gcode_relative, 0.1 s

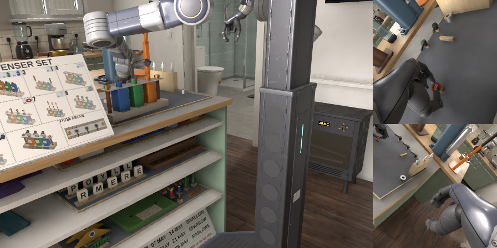R 388 -375 1146, 0 0 -100, 97 26 0, 34, tips 15 22 124, 24 72 126, 6 71 125, -10 40 66, -21 39 59. L 606 108 910, 1 0 -100, -86 50 0, 7, tips 18 -30 107, 18 -62 108, 6 -43 68, -10 -40 61, -21 -40 55. Base. Camera -580 916 1247, 67 -67 -32, -71 -70 -3

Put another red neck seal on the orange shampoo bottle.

T1 G91 G1 X0.0 Y0.0 Z0.0 A0.0 B0.0 C0.0 S34.4
T2 G91 G1 X-4.8 Y0.1 Z17.8 A0.0 B0.0 C0.7 S0.0
T2 M100 (middle) 0.0 -0.5 -1.0
